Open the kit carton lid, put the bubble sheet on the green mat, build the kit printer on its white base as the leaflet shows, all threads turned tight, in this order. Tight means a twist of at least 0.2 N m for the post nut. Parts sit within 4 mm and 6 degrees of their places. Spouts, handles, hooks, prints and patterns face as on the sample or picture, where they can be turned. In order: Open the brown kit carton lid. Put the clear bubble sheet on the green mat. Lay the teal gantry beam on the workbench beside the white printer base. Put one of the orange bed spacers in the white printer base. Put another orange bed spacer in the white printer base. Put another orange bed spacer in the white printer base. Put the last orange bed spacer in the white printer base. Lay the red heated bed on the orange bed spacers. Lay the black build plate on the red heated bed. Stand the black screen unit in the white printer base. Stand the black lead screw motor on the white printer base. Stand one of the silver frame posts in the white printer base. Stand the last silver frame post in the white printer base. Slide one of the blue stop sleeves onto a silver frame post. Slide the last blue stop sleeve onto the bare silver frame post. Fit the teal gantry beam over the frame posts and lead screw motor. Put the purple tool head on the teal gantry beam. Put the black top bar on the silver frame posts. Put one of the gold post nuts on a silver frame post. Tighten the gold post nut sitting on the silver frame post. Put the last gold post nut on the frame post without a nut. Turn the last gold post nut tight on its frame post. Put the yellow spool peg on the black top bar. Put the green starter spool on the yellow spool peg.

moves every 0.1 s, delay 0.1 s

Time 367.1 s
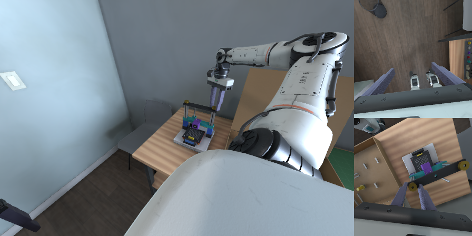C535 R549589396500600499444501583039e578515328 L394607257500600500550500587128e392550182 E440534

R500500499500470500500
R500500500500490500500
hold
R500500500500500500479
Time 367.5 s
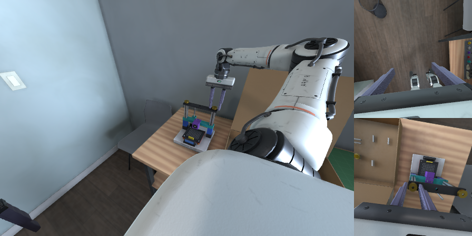C535 R549589396500600500412500548039e579517328 L394607257500600500550500587128e392550182 E440534

hold
hold
hold
hold
hold
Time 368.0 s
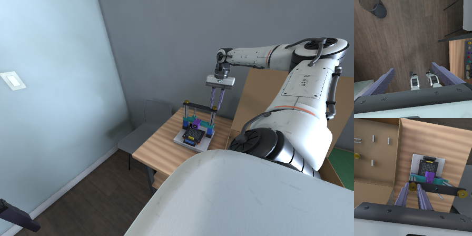C535 R549589396500600500412500548027e579517328 L394607257500600500550500587128e392550182 E440534

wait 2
R500500500500523500500
R500500500500545500500
R500500500500552500500
R500500500500552500500
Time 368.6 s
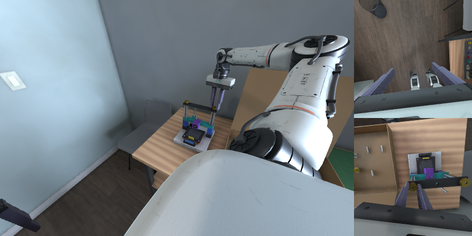C535 R549589396500600500433500574027e579515328 L394607257500600500550500587128e392550182 E440534

R500500500500552500500
R500500500500553499500
R500500500500553499500
R500500500500552500500
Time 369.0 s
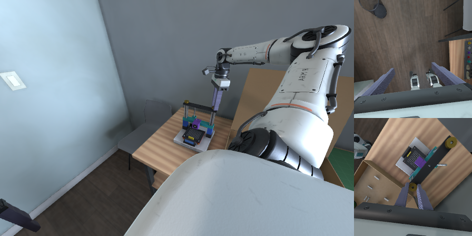C535 R549589396500600500517500599027e575510327 L394607257500600500550500587128e392550182 E440534

R501500500500552500500
R500500500500553499500
R500500500500553499500
R500500499500552499500
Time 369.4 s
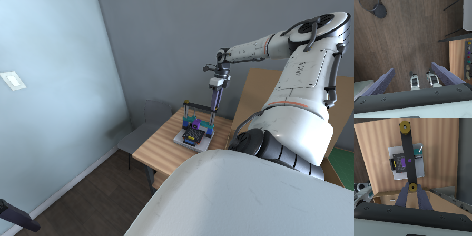C535 R549589396500600500583500556027e571505327 L394607257500600500550500587128e392550182 E440534

R501500499500552499500
R500500500500552499500
R500500500500552499500
R500500500500553499500
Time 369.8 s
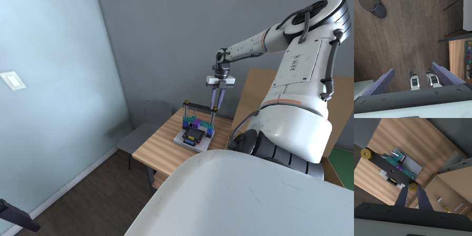C535 R549589396500600500599500489027e567501327 L394607257500600500550500587128e392550182 E440534

R501500500500553499500
R501500499500552499500e479487501
R500500499500552499500
R500500500500552499500
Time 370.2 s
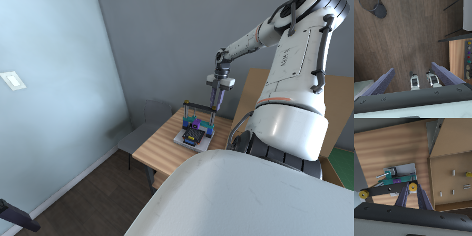C535 R549589396500600500561500421027e560495327 L394607257500600500550500587128e392550182 E440534

R500500500499552499500
R501500500499552500500
R500500499500552499500
R500500499500553499500
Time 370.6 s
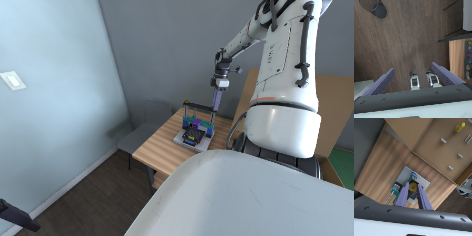C535 R549589396500600500485500401027e551491328 L394607257500600500550500587128e392550182 E440534

R500500500500553499500
R500500500499548500511
R500500500499529500500
R500500499500510500500
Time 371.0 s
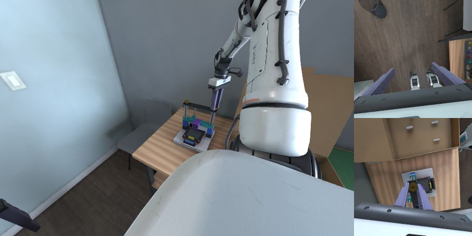C535 R549589396500600500417500445027e540489329 L394607257500600500550500587128e392550182 E440534

hold
hold
hold
hold
R500500500499478500500
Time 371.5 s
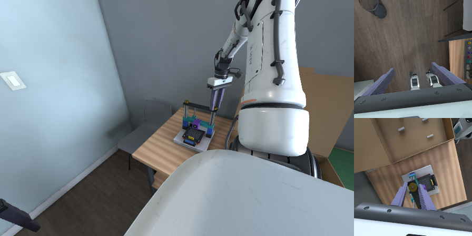C535 R549589396500600500415500448038e540489329 L394607257500600500550500587128e392550182 E440534

R500500500499455500500
R500500500500448500500
R500500500500448500500
R500500500500448500500
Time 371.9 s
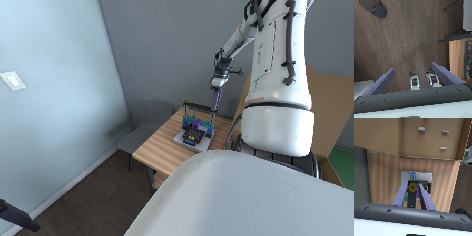C535 R549589396500600499453500412038e546490328 L394607257500600500550500587128e392550182 E440534

R500500501500448500500
R500500500500448500500
R500500500500447500500
R500501500500447500500
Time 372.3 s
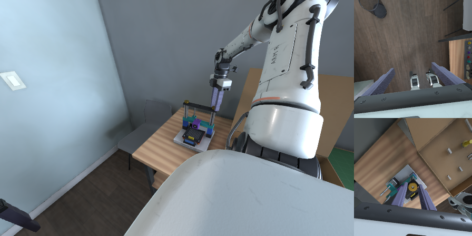C535 R549589396501600500531500405038e556493327 L394607257500600500550500587128e392550182 E440534

R500500500500448501500
R500500500499448500500
R500500500500448500500
R500500500500448500500
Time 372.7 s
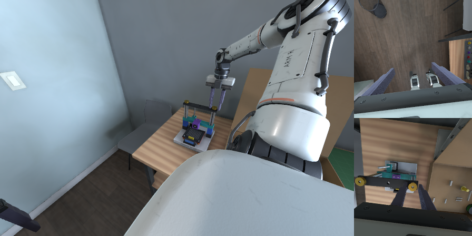C535 R549589396500600500590499457038e564498327 L394607257500600500550500587128e392550182 E440534

R500500500499448500500
R500500500499448500500
R500501500500448500500
R500500500500448500500
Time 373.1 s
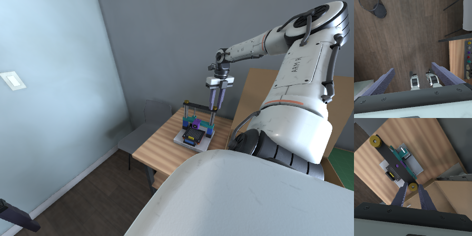C535 R549589396501600499594500535038e570504327 L394607257500600500550500587128e392550182 E440534

R500500500499448500500
R500500500499447501500
R500500500500447501500
R500500500500448500500
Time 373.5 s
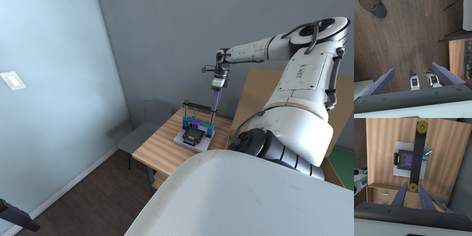C535 R549589396500600499539500592038e575509327 L394607257500600500550500587128e392550182 E440534

R500500500500448500500
R500500500500448500500
R500501500500448500500
R500500500499448500500
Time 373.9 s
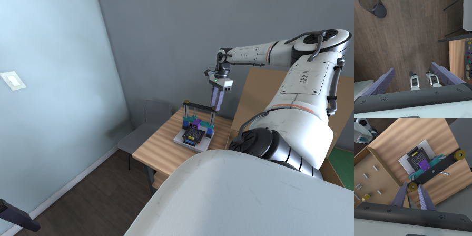C535 R549589396500600500461500592038e578514327 L394607257500600500550500587128e392550182 E440534

R500500500499451499500
R500500500500469500500
hold
hold
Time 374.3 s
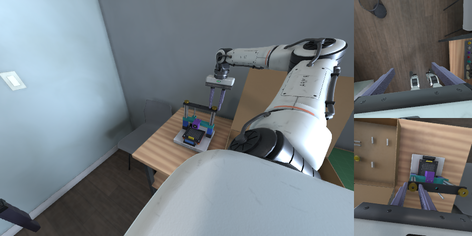C535 R549589396500600500413500549038e579517328 L394607257500600500550500587128e392550182 E440534

R500500500500500500480
hold
hold
hold
hold
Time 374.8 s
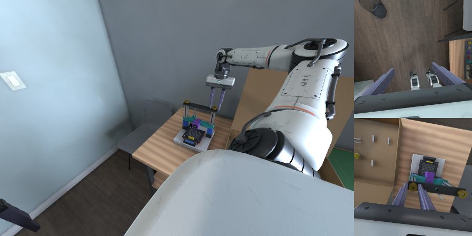C535 R549589396500600500412500548029e579517328 L394607257500600500550500587128e392550182 E440534

hold
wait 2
R500500500500523499500
R500500500500545499500
R500500500500552500500
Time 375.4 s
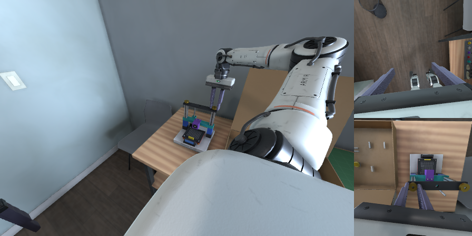C535 R549589396500600500426500567029e579516328 L394607257500600500550500587128e392550182 E440534

R500500500500552500500
R500500500500552500500
R500500500500553500500
R500500500500553499500
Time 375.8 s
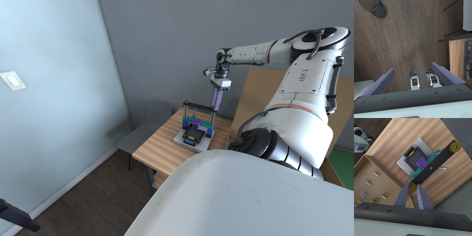C535 R549589396500600500497500600029e577512327 L394607257500600500550500587128e392550182 E440534

R500500499500552499500
R500500500500552500500
R500500500501553500500
R500500500501553500500
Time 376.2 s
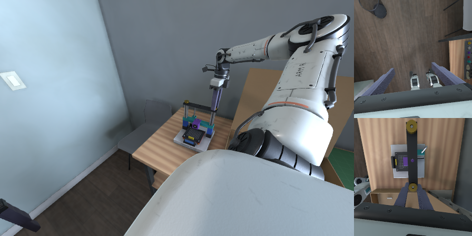C535 R549589396500600499570500572029e574507327 L394607257500600500550500587128e392550182 E440534

R500500500500552500500
R500500500500552499500
R500500500500552499500
R501500499500552499500
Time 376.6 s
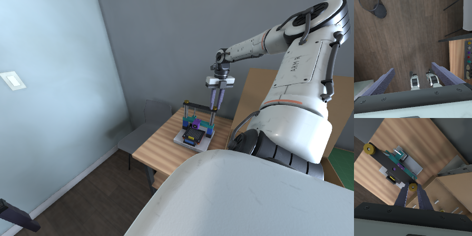C535 R549589396500600500600500499029e569502327 L394607257500600500550500587128e392550182 E440534

R501500500500553499500
R500500500500553499500
R500500500500552499500
R500500499500552499500
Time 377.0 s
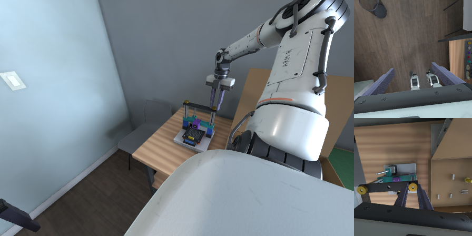C535 R549589396500600500568500427029e563497327 L394607257500600500550500587128e392550182 E440534

R501500499500552500500
R500500500500552500500
R500500500499553499500
R500500500499553499500
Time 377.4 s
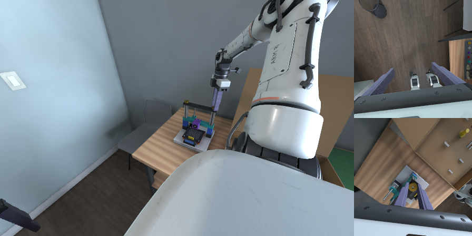C535 R549589396500600500495500400029e554492327 L394607257500600500550500587128e392550183 E440534

R500500499500552500500
R500500499500552500500
R500500500500548500510
R500500500500530500500
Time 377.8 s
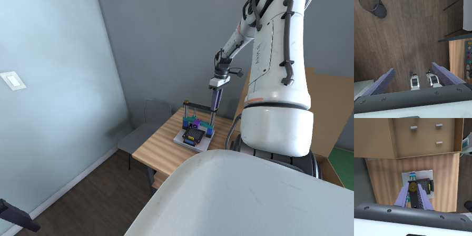C535 R549589396500600500425500434029e544490328 L394607257500600500550500587128e392550183 E440534

R500500500
hold
hold
hold
hold
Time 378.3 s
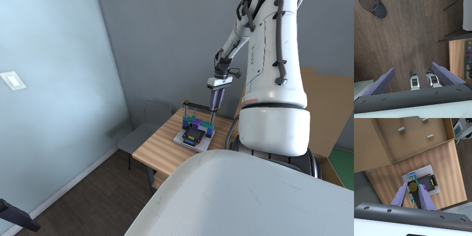C535 R549589396500600500415500448039e541489329 L394607257500600500550500587128e392550182 E440534

hold
R500500500500479500500
R500500500500457500500
R500500500499449500500
R500501500499449500500
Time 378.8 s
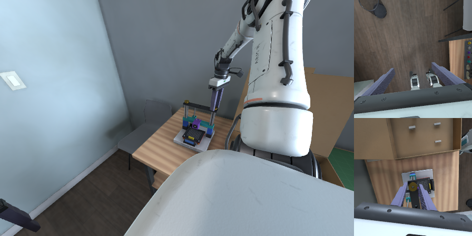C535 R549589396500600500436500423039e545490328 L394607257500600500550500587128e392550182 E440534

R500500500500450500500
R500500500500449500500
R500500500500449500500
R500500500500450500500
